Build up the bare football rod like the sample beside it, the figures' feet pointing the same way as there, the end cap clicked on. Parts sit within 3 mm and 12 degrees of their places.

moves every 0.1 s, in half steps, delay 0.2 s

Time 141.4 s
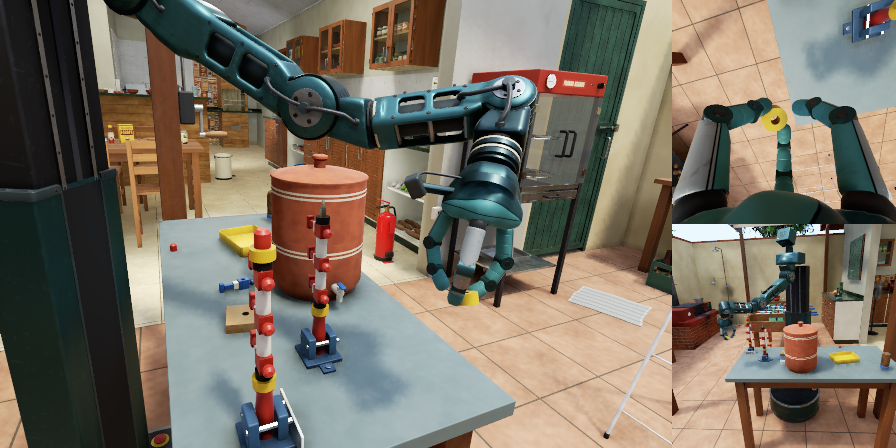C517 R539550368482598497524508597030t500475652i517510651m479512652e491499406

R504434501518446521500
R504432501520446520500
R504436501522450518500
R504442501520458517500
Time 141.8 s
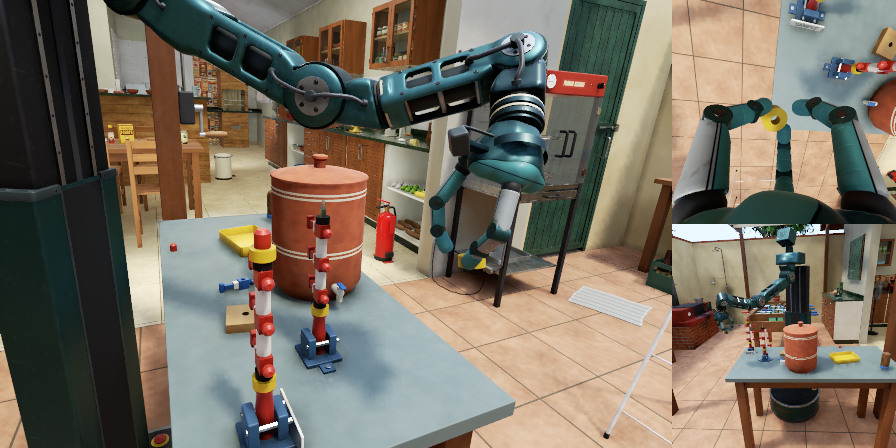C517 R540537368469595499485496599030t500475652i517510651m479512652e494493405

R502456502517468513500
R502470500512478508500
R500486500
hold
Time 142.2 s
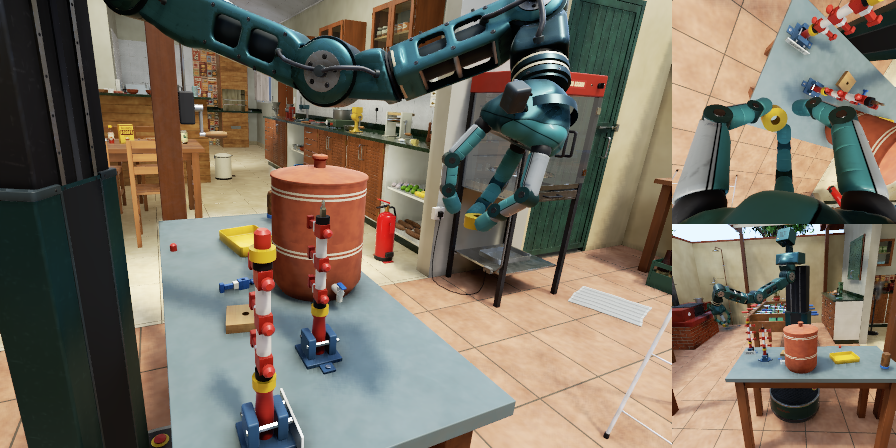C517 R540526368458591501460480590030t500475652i517510651m479512652e497486403

R500500500500500500500
hold
R500500500
B500500501
B500500510
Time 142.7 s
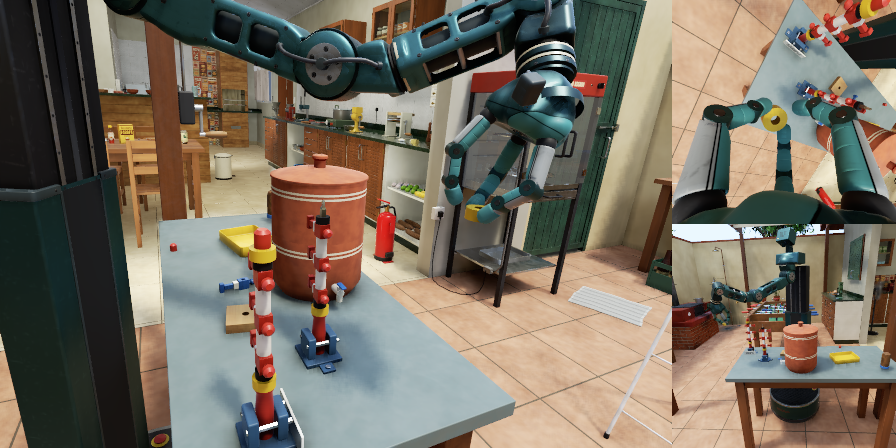C517 R540525368458591501458479588030t500475652i517510651m479512652e497486403

B500500526
R501500504 B500500545
B500500559
B500500567
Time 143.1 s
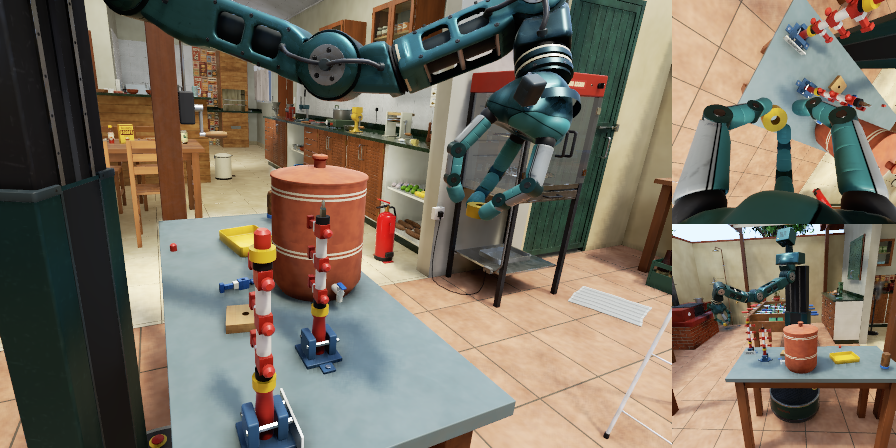C517 R545525380458591498450479584030t500475652i517510651m479512652e498486409

R500498504 B500500567
B500500561
B500500548
B500500531
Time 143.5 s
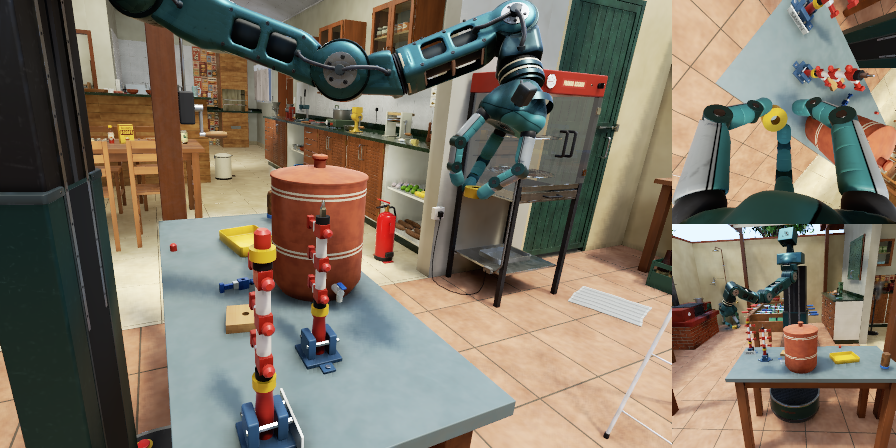C517 R551525406459591491437479575030t500475652i517510651m479512652e500486428

R500500496 B499500513
R501502494 B492500504
B480500504
B465500510
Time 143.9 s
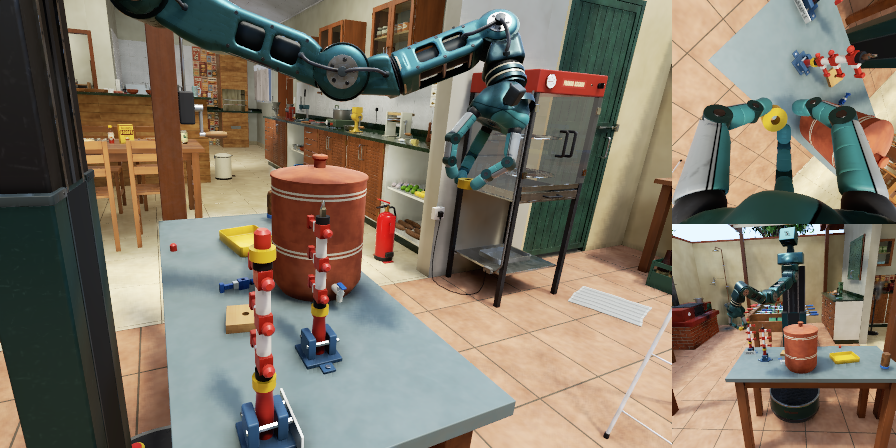C517 R552525414459591488433479571030t500475652i517510651m479512652e499486434

B453499515
B444499519
B437499519
R498498500 B434499519
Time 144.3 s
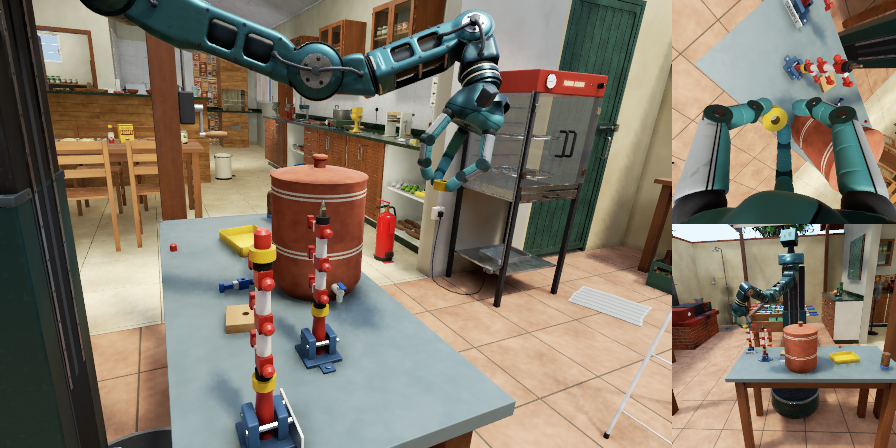C517 R535525414460591487430479569030t500475652i517510651m479512652e482486432

B435499520
B438499519
B445499516
B455499513
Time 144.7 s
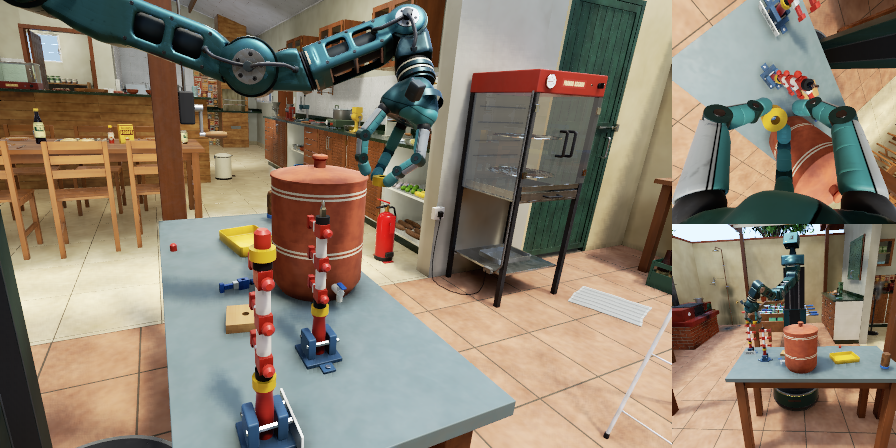C517 R510525413461591485427479565030t500475652i517510651m479512652e456486428

B467499510
B480500505
hold
hold
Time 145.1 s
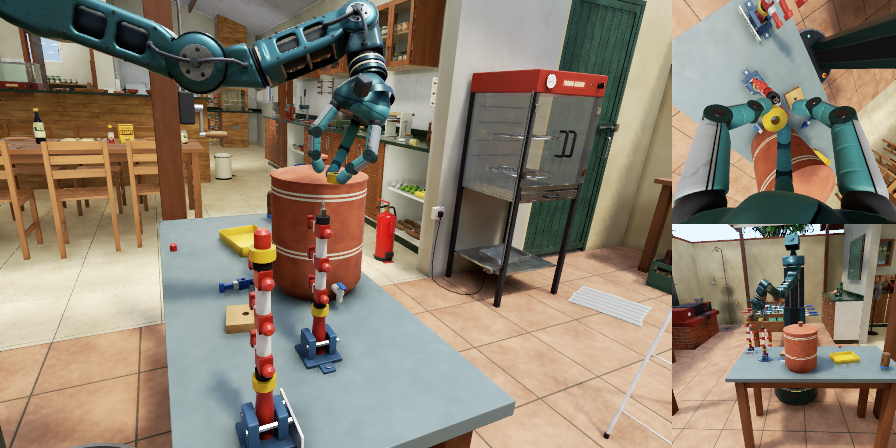C517 R495524412462591484425479562030t500475652i517510651m479512652e442486425

hold
hold
hold
hold
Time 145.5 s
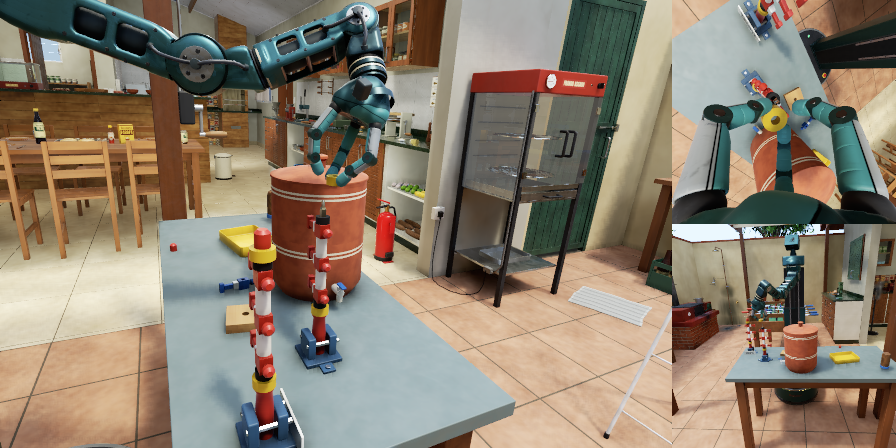C517 R497525412461591484425479563030t500475652i517510651m479512652e442486425

hold
hold
hold
hold
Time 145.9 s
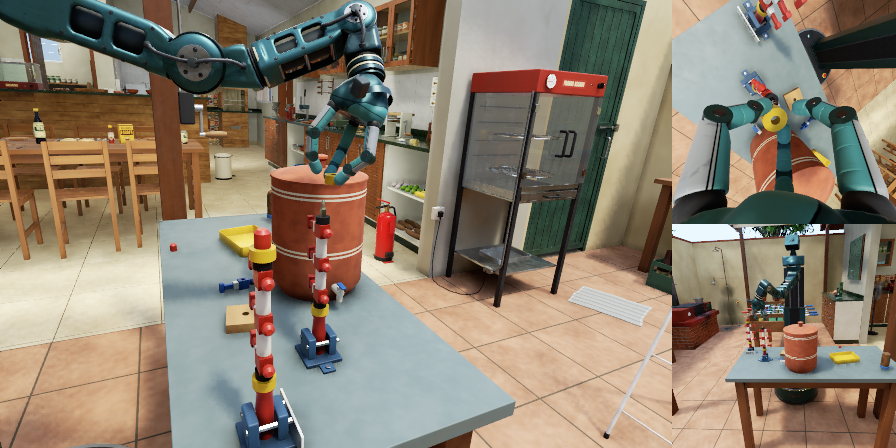C517 R496525411461591484425479563030t500475652i517510651m479512652e442486425

R501498504
R504498507
R504498507500498500500
hold
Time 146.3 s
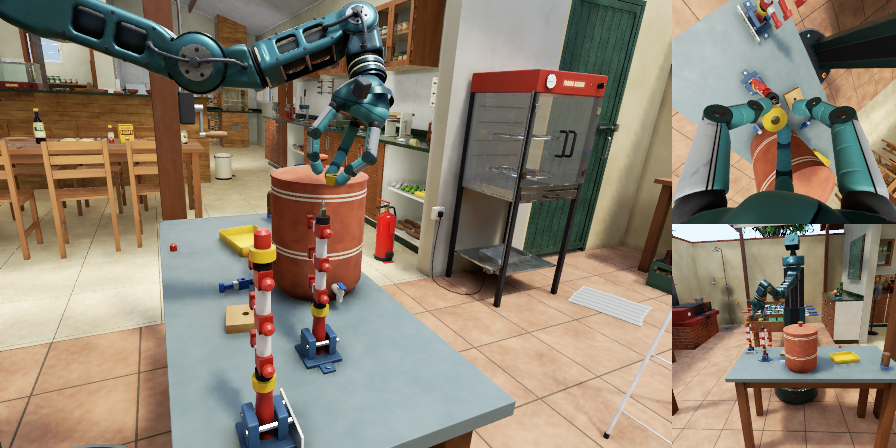C517 R497524412461591484425479563030t500475652i517510651m479512652e443485425

hold
hold
hold
hold
hold
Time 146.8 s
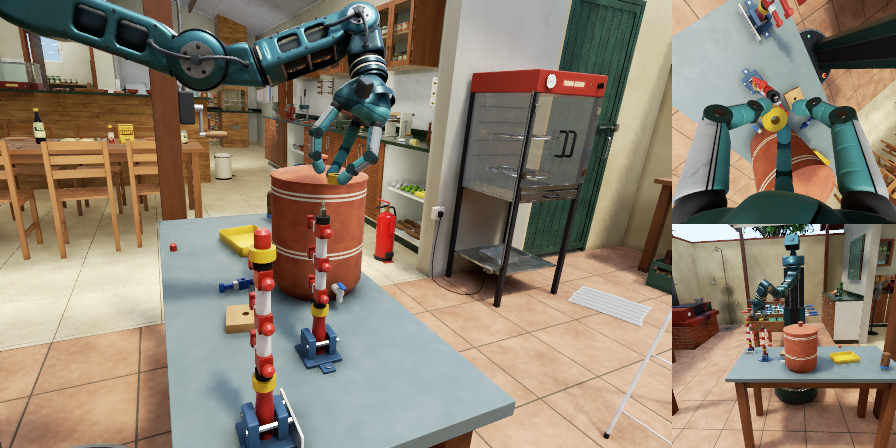C517 R497524413461591483424479562030t500475652i517510651m479512652e443485426

hold
R485506492
R471514485
R469526484500502500500
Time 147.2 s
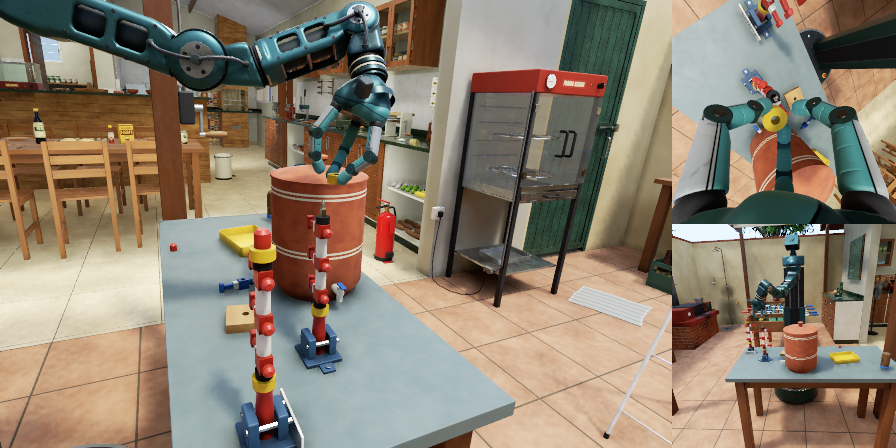C517 R496525412461591483424479562030t500475652i517510651m479512652e442486426

R481530491
R492534498
R498532500t500502500m503497499
R500528500m503497499
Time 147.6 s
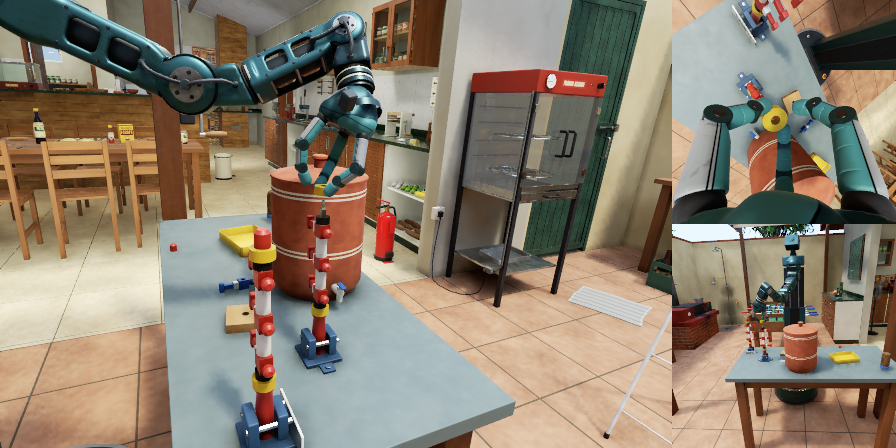C517 R492531410461591484425479563030t500475652i517510651m479512652e439495424

R500520500m503497499
R500516500t500502499i501501500m502497499
R500516500t500501499i502501500m501498499
R500516500m501498499
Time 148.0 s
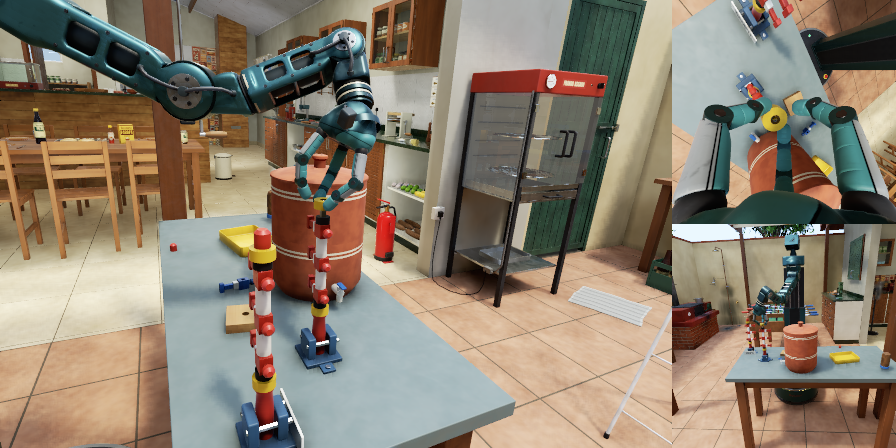C517 R492535410461591484425479563030t500475653i518510651m479512652e438496424

R500516500t500501500m501499500
Ri499500500m500499500
R500504500t500499500
Ri501500500m499500500
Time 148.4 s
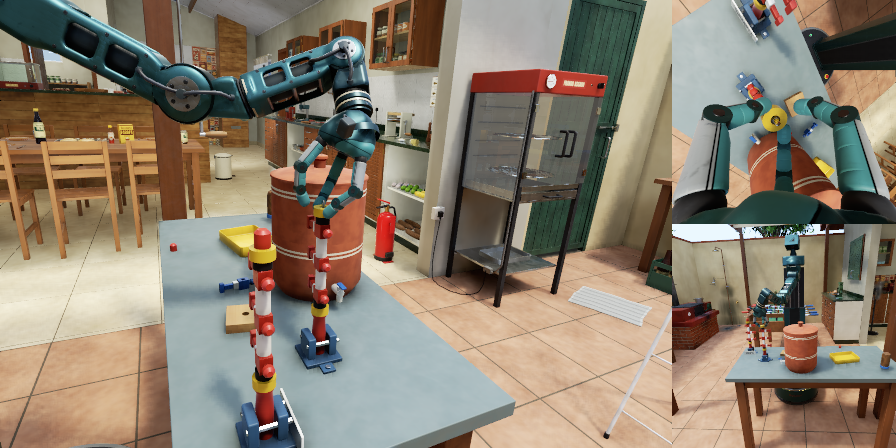C517 R492538410461591484425479562032t500474653i519511651m478513653e437497424

Rt500498500i502501500m498501500
Rt500497500i503502500m498501500
Rt500495500i505503500m496503499
Rt500497500i506503501m496502500
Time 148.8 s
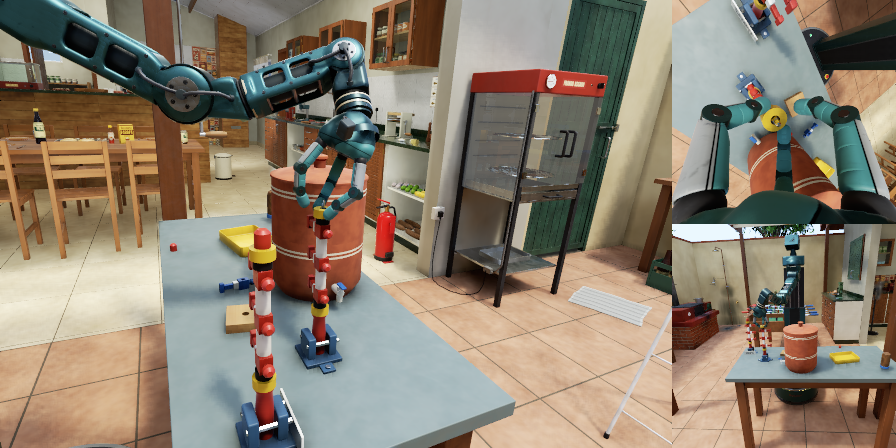C517 R492538410461591484425479563035t500472652i520512651m477513653e437497424

hold
Ri503502501
hold
hold
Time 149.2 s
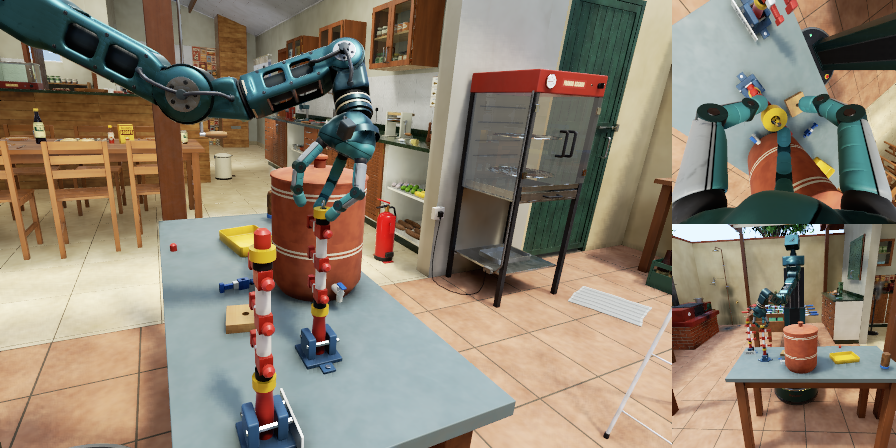C517 R492538410461591484425479563044t500469652i526515652m473515653e437497424

R500476500t500499500i502501500m499501500
R497454503500498500500t500503500i498499500m503498500
R486448517503494497500t500505500i496498500m505497500
R467462533505490495500t500505500
R449496551510486492500t500504500i496498500m504498500
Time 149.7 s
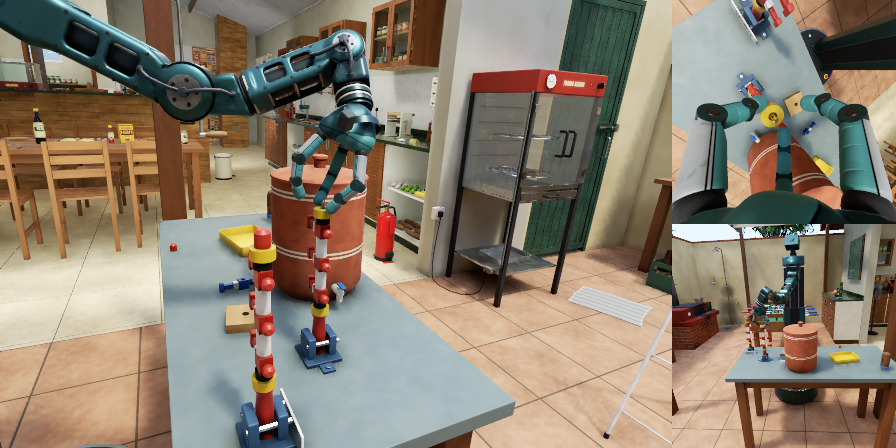C517 R492533411462591483424479562043t500470653i526515652m474515653e437497425

R437530565511484490500t500504499i496498499m505497498
R429550573511482490500t500502500i499499500m501499500
R428552575511480490500i499500500
R429550573511480490500
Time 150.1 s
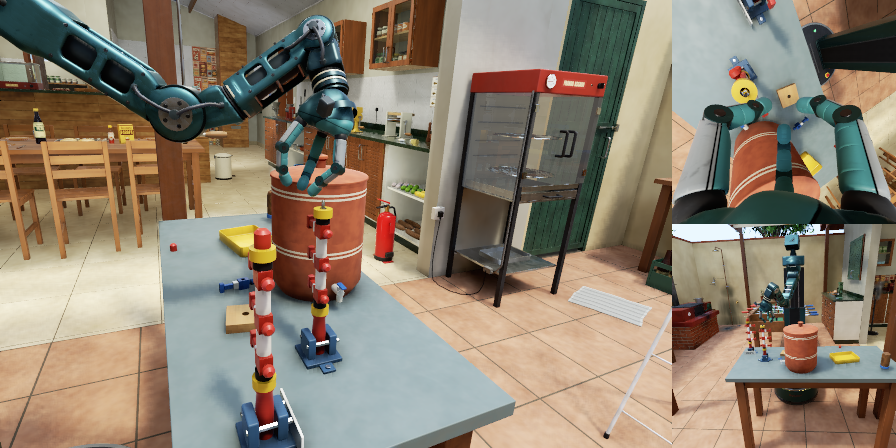C517 R481534422470594486417481552031t500476652i521512652m480512652e426512429

R431548574511482490500
R431548574509484490500
R431548574508484492500
R430546576508486494500
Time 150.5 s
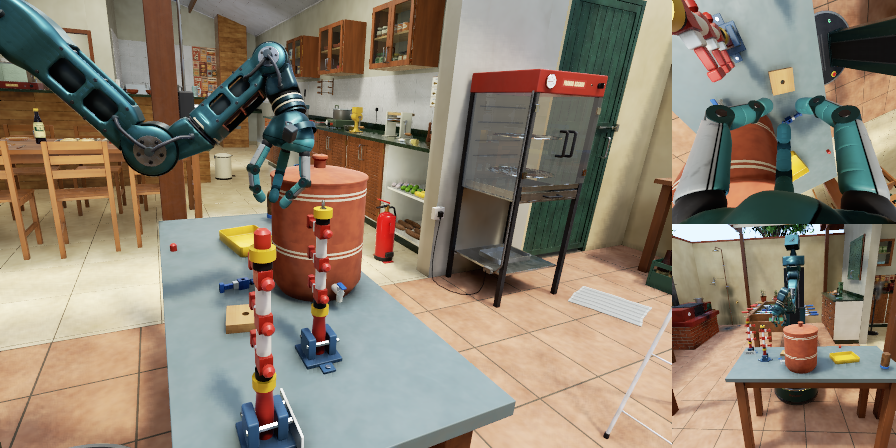C517 R467544437479597489409485539032t500476652i521512652m479512653e410525434

R430546578508486494500
R430544576508486494500
R430544576505486495500
R428542577505488495500
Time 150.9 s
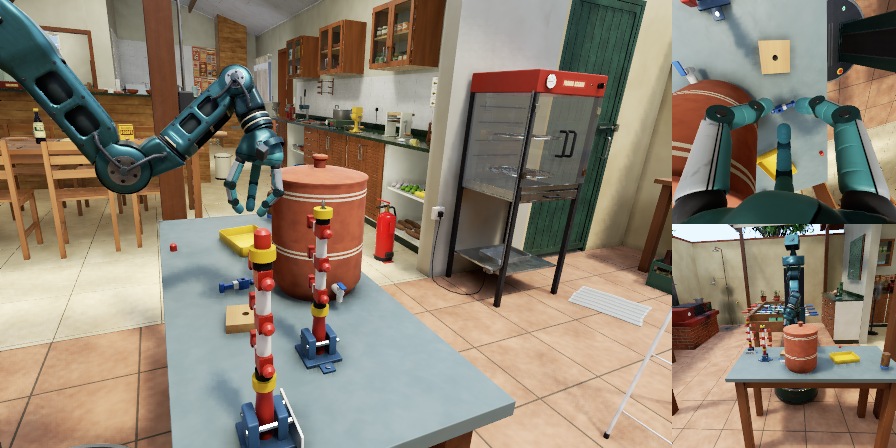C517 R452554453486599492405489528032t500476652i521512652m479512653e395533436

R430542578505488495500
R430542576505488497500
R430542576505488497500
R430542578505488497500
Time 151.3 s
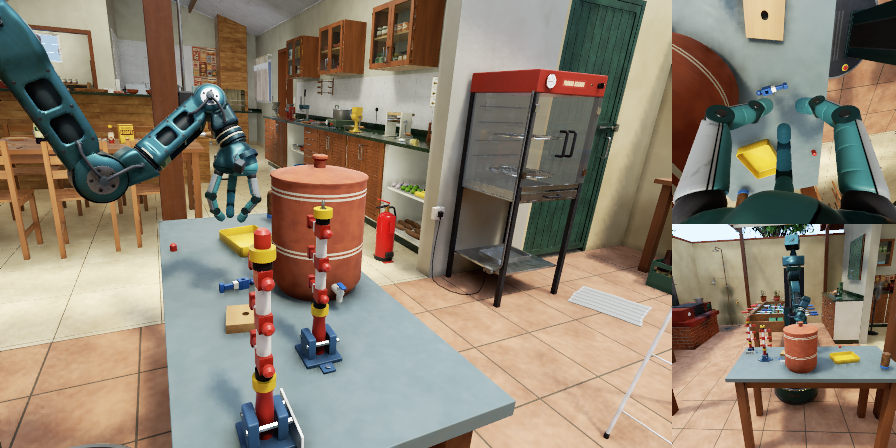C517 R436563471491599494402492518032t500476652i521512652m479512653e383537437

R430542578505488495500
R428542577505490497500
R428540577505490497500
R430538578505488497500
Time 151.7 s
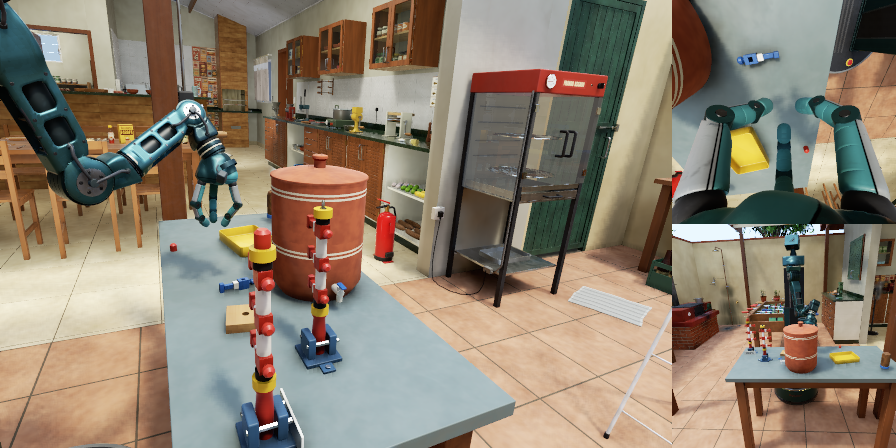C517 R424571485494600496401494510032t500476652i521512652m479512653e376538438

R430538578505488497500
R428540577505488497500
R428540577502490499500
R430538578502490499500
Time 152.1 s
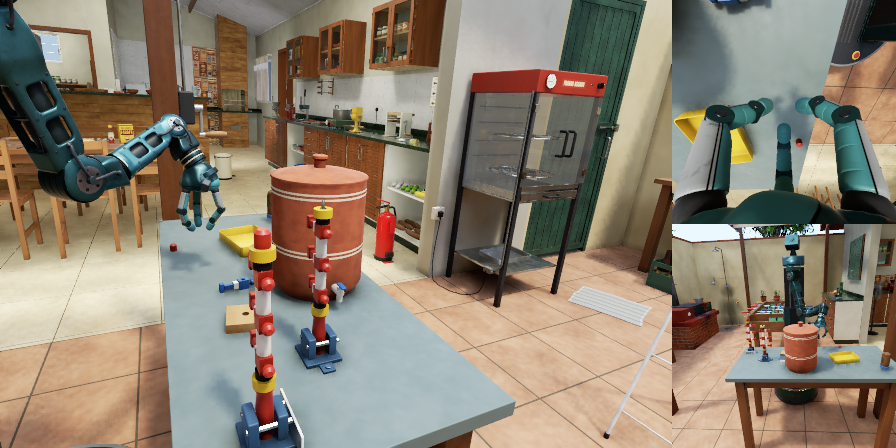C517 R409579501496600498400497502032t500476652i521512652m479512653e371537443

R430536578502488499500
R428538577502488499500
R428536577502490499500
R433534572502490499500
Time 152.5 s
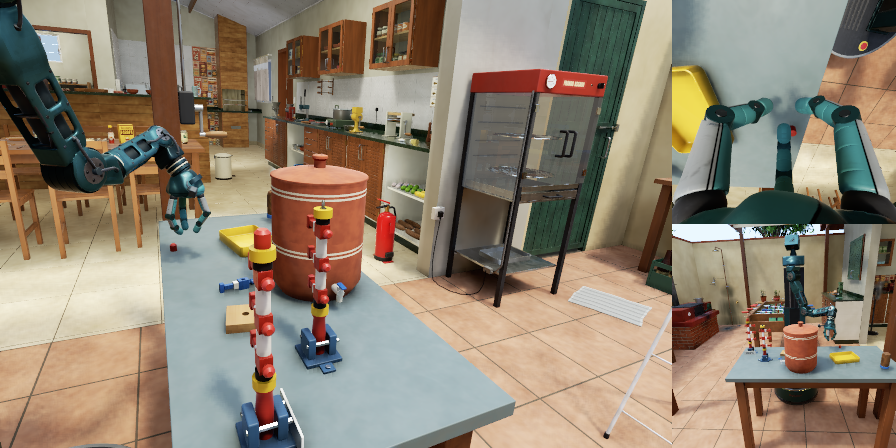C517 R394587517498600499400498494032t500476652i521512652m479512653e367534453

R441530564502490499500
R456522547
R472514530502496500500
R488506514
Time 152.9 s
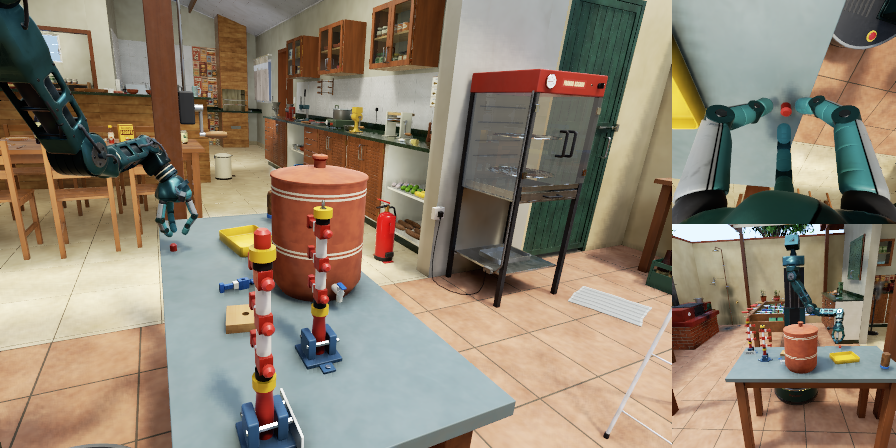C517 R381594531500600499401500487032t500476652i521512652m479512653e362527465

R495502505
hold
hold
hold
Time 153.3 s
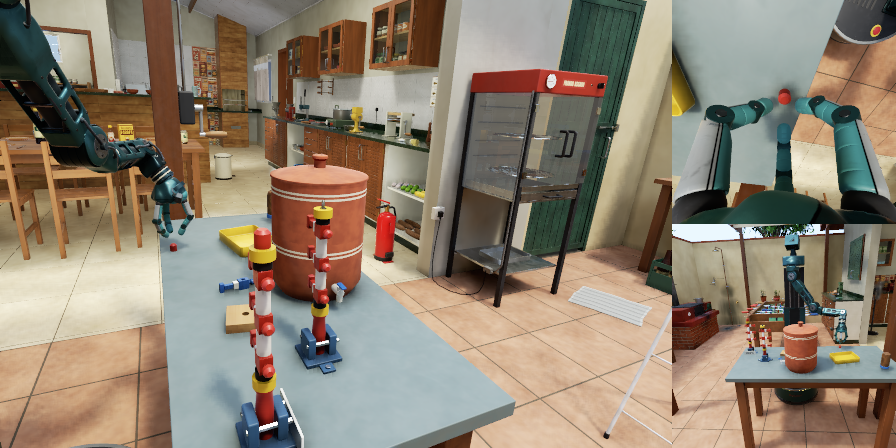C517 R378595534500600500401500486032t500476652i521512652m479512653e362526467

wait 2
R501518496
R501534496500500498500
R500544498
R500544500t500503500i498499500m503498500
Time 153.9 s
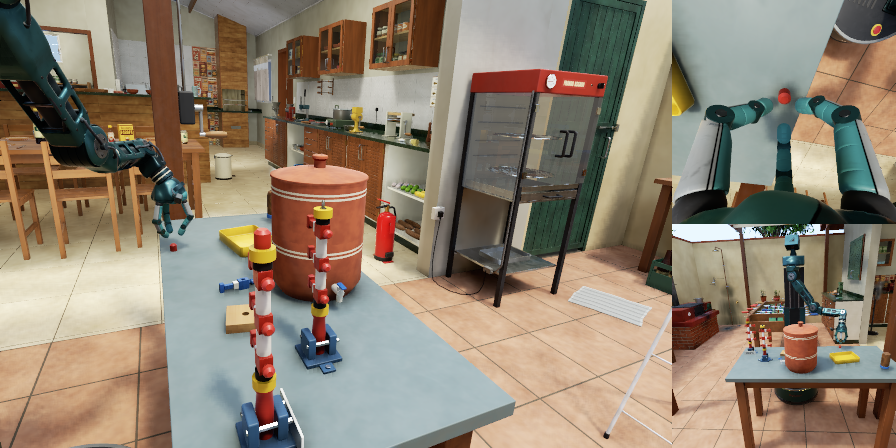C517 R378598534500600500401500486032t500476652i521512652m479512653e362525467

R500536500t500505500i496498500m505497500
R500524500t500505500
Rt500505500i496498500m505497500
R500502500t500505500i496498500m505497500
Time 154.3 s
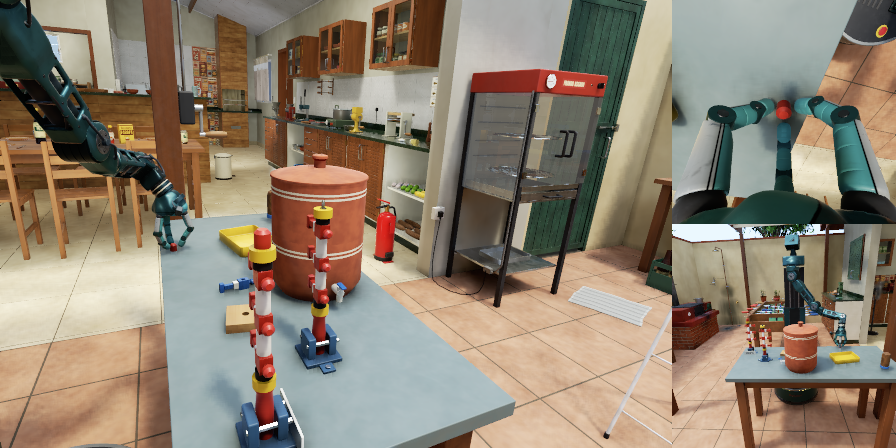C517 R378606534500600500401500486025t500480652i519511652m482510653e361523470

Rt500505500i496498500m505497500
Rt500503500i496498500m503498499
Rt500505497i494496497m508496496
Rt500515491i482489488m520489487
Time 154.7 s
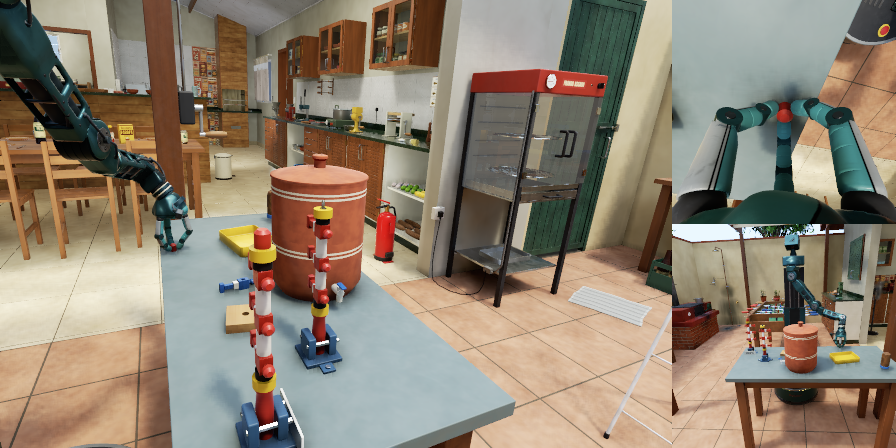C517 R378607534500600500401501486017t500484653i516509653m486508654e361523471

Rt500524485i471484478m530483477
Rt500525484i470482476m532482474
R500498500t500519489i476486483m525485482
R500484500t500516491i478487486m522487485
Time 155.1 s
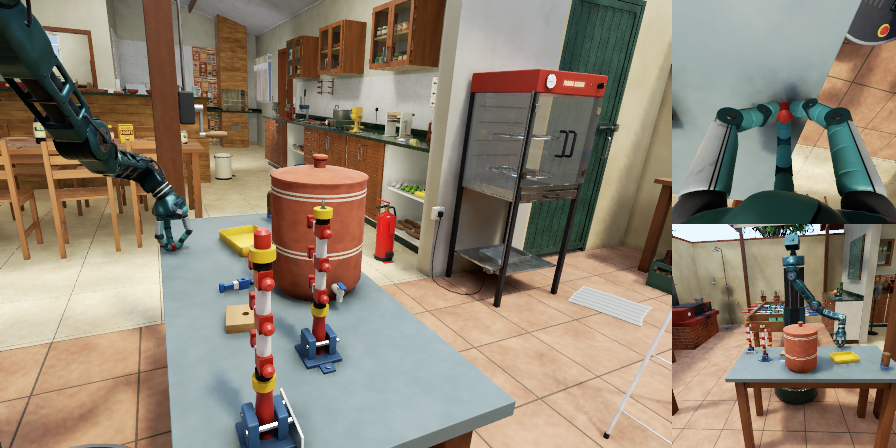C517 R378607534500600500401500486013t500486651i514508652m488507652e361523470

R502466500500500502500
R510442492500502502500
R523428475500504500500
R545432451500508500500t500518490i476486484m524486483
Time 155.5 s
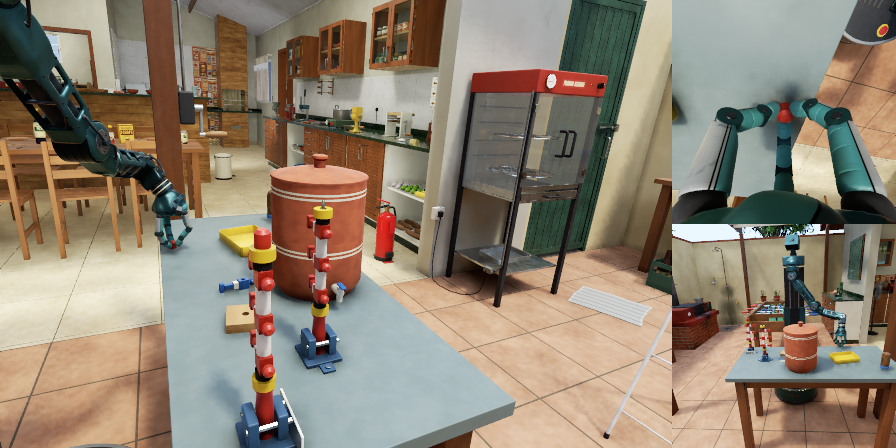C517 R379602534500600500401500486013t500486651i514508652m488507652e362526467

R564444431498512500500t500520488i474485481m527485480
R573454421498514500500t500523487i471483478m529483478
R575456421500514500500t500524486i470483477m531483476
R575458421500514500500
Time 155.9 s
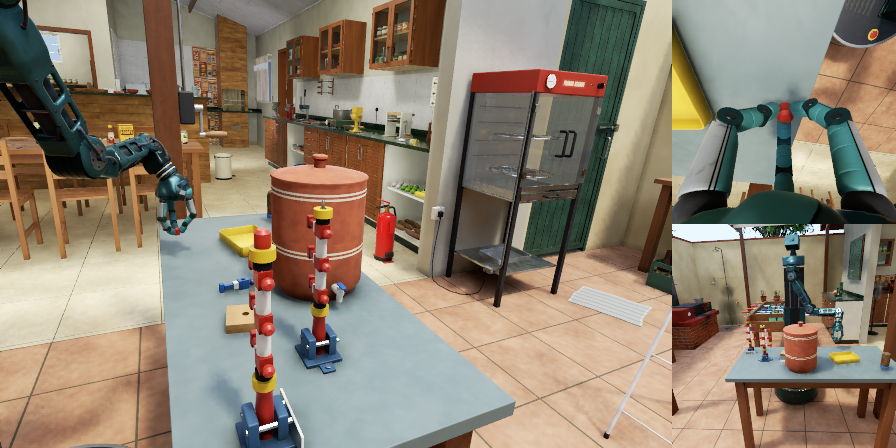C517 R388589523500600500400500493013t500486651i514508652m488507652e366533454

R574456423498514500500
R572456423498516500500
R572456423498516500500
R575458421498514500500
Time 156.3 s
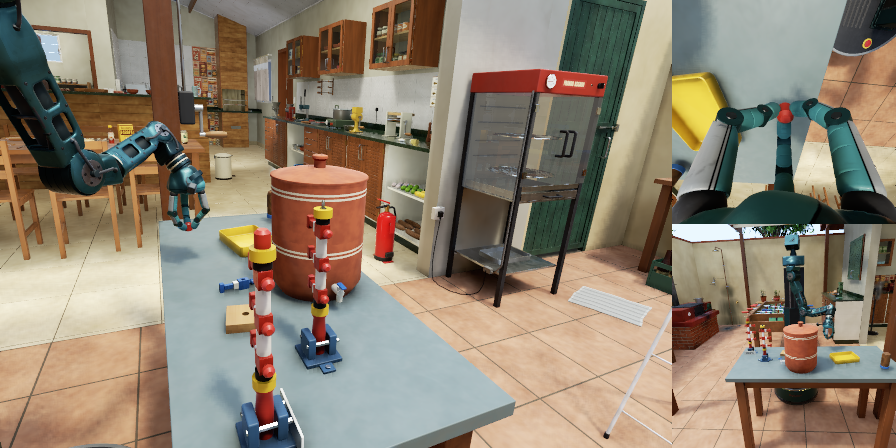C517 R404580507500600500400500503013t500486651i514508652m488507652e370537444

R574456423498514500500
R572456423498514500500
R574456423500514500500
R574456423500514500500
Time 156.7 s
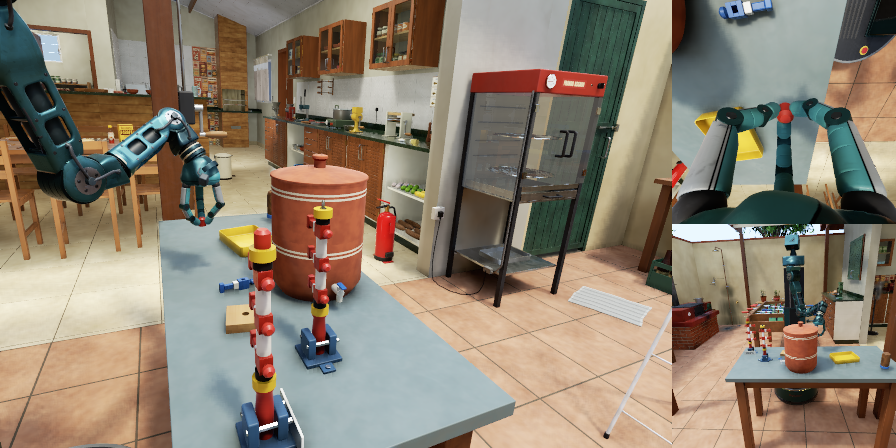C517 R419571491499600500401499514013t500486651i514508652m488507652e374538439

R574456423499514498500
R574454423499514498500
R572456423498514500500
R572456423498514500500t500521488i472484479m528485479
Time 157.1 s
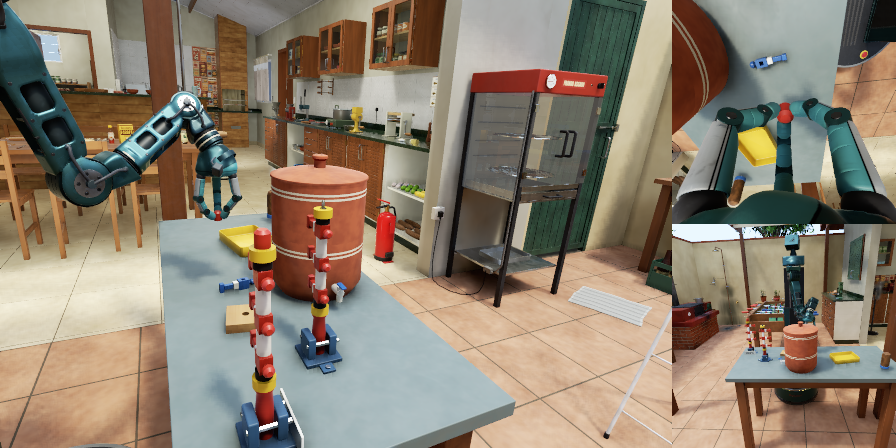C517 R434562475500600500403500523013t500486651i514508652m488507652e381538436

R572456423498514500500t500517491i476486484m524487484
R574456423498514500500t500516492i477487485m523488486
R574454423500516500500m523488486
R574456423500514500500m523488485
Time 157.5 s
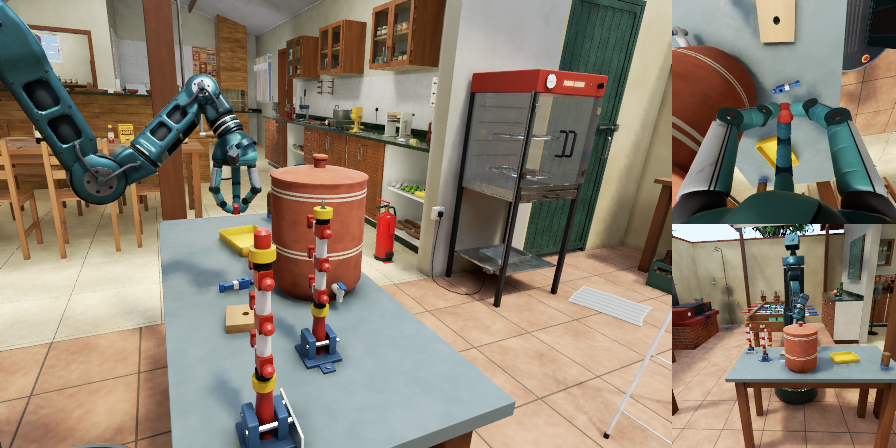C517 R451551457500600500406500534013t500486652i514508652m488507652e391535435

R572456423498514500500m523488485
R572456423499514498500
R572454423499514498500
R572456423500514500500
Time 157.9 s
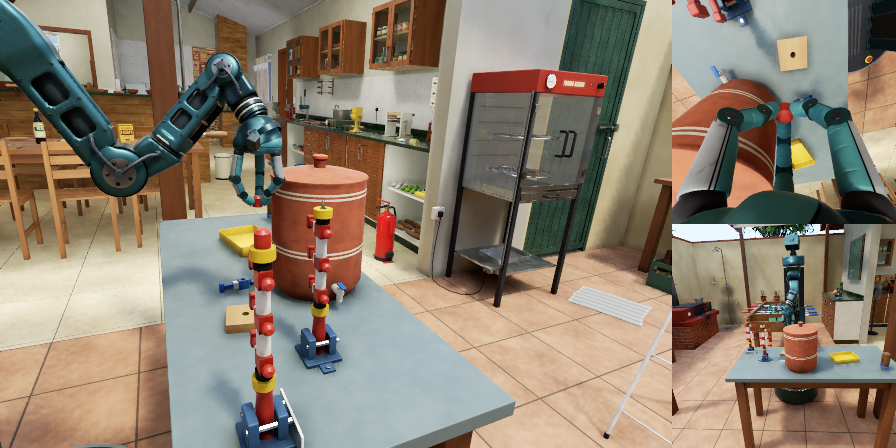C517 R466542441499600500410499544013t500486652i514508652m488507652e405529432

R574454423500514500500
R574456423500514498500
R569458428499514498500
R556464439498512500500
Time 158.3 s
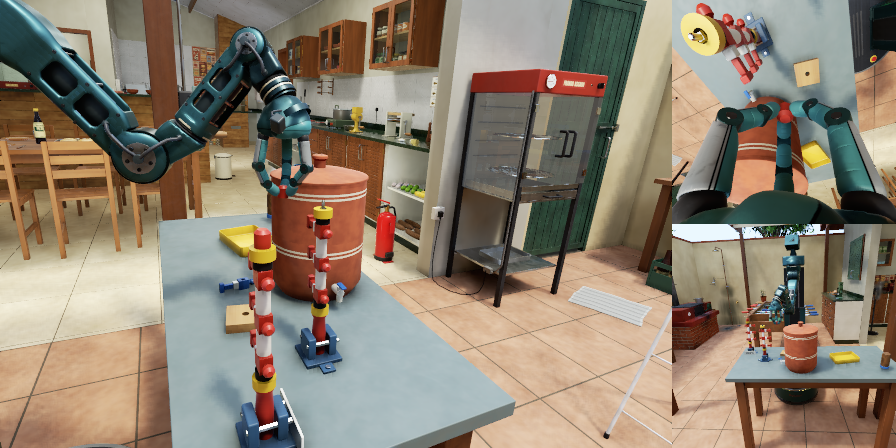C517 R479534427499600500414499551013t500486652i514508652m488507652e419520426

R545470451498510500500t500518490i476486483m524487483
R538476460500508498500t500517491i477487485m523488485
R535478465500506498500m523488485
R522486477m523488485
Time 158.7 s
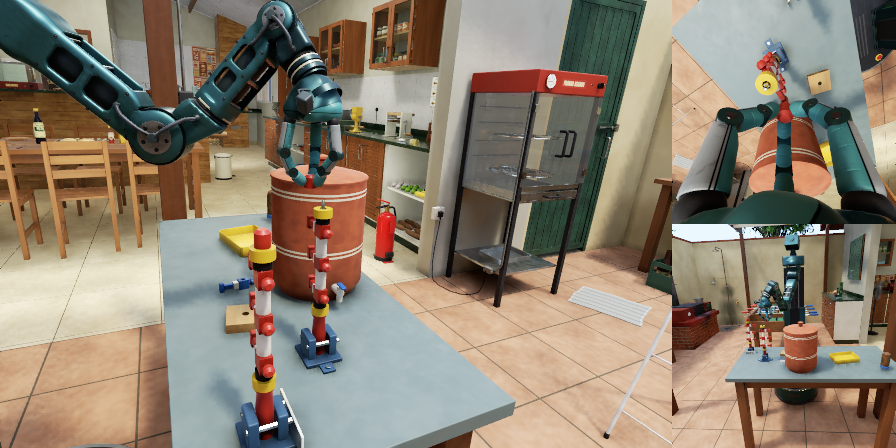C517 R491526414499600500419499559013t500486652i514508652m488507652e428512421

hold
hold
hold
hold
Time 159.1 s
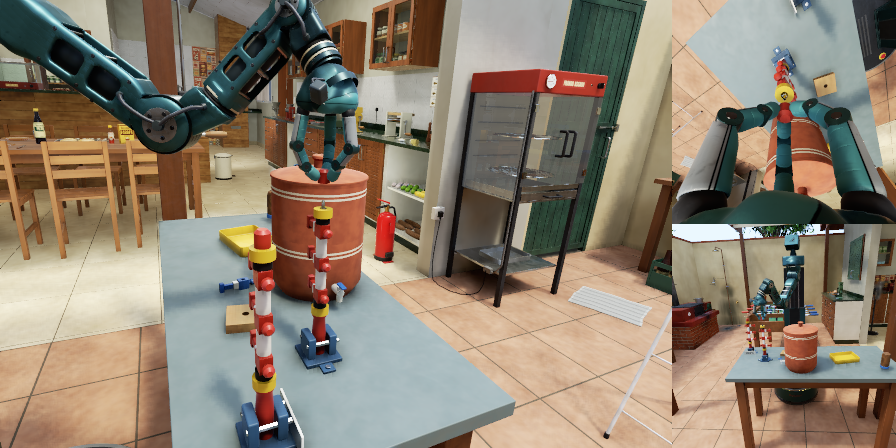C517 R494525411500600500420500560013t500486652i514508652m488507652e430509419

R500500500500502500500
Rm523488485
Rm523488485
Rm523488485
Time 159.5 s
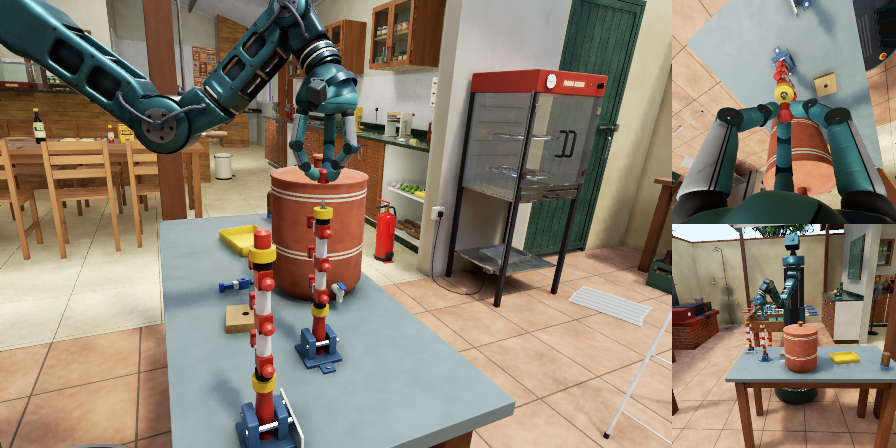C517 R494525411500600500420500560013t500486652i514508652m488507652e430509419

Rm523488485
R500502502m523488485
R500520502m523488485
R501538502m523488485
R502540500i477487484m523488485
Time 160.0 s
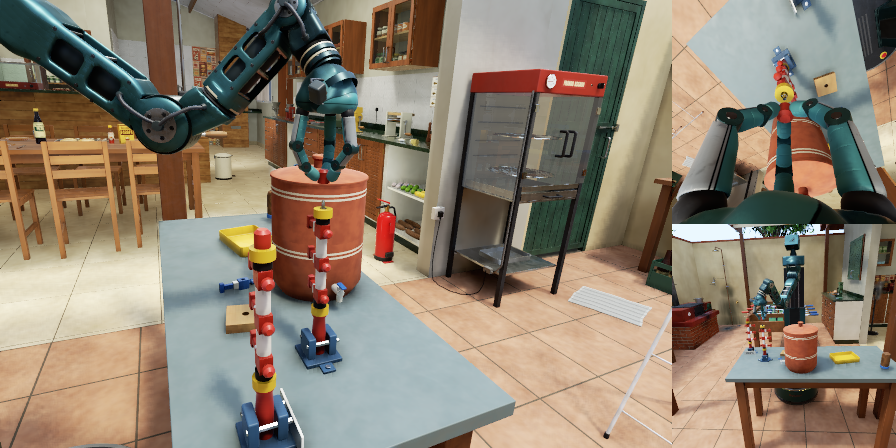C517 R494527411500600500420500561013t500486652i514508652m488507652e429510419

R500532500m523488485
R500526500m523488485
R498524500m523488485
R500520500m523489485
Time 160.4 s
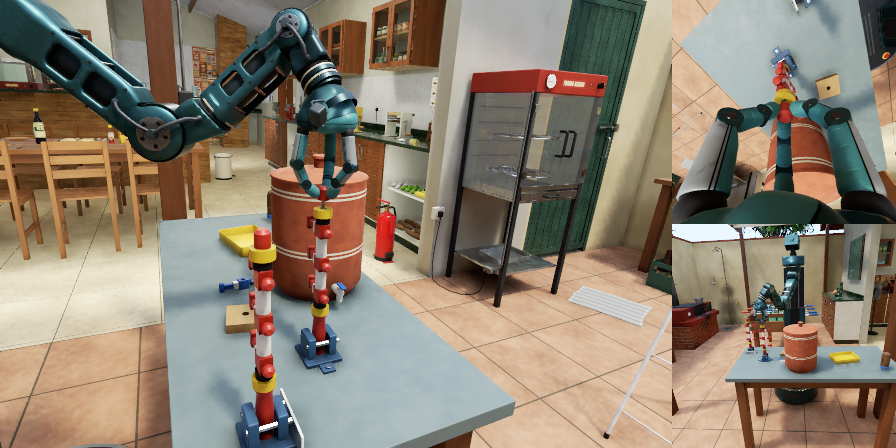C517 R495533411500600500420500561013t500486652i514508652m488507652e426513419

R500518500m523489485
R500520500i476486483m524488484
R500524500t500520489i473484481m527486482
R500528500500498502500t500522487i471483478m529485479
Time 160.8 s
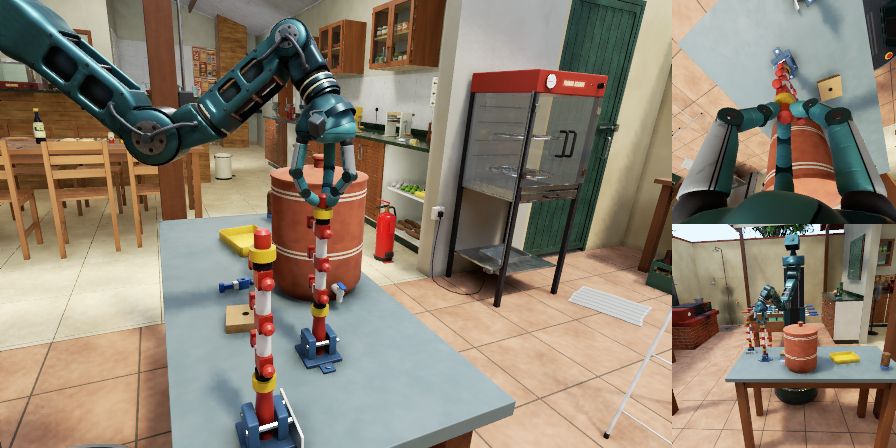C517 R495536411501600500420501561012t500486651i514508651m488507652e425514419

R500532500t500523486i470483477m530484477
Rt500523486i471483479m530483477
hold
hold
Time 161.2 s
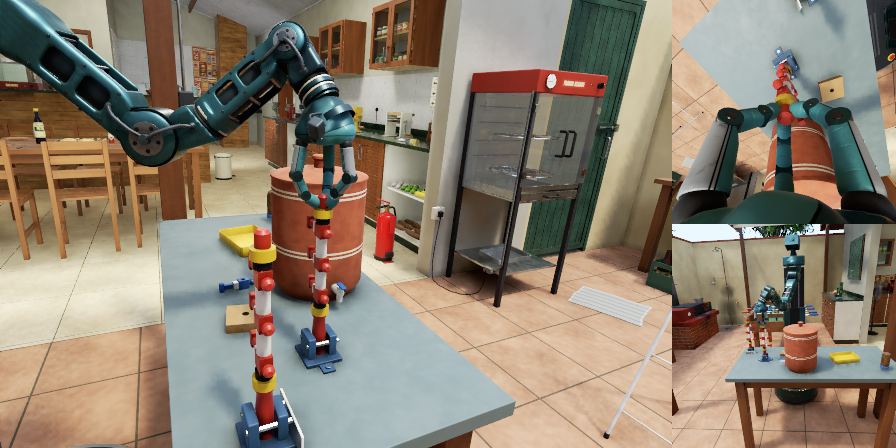C517 R495536411502600500420502560011t500487651i514508650m489507651e425515419

R498518500
R498508500
R498500500
R498492500
R498492500
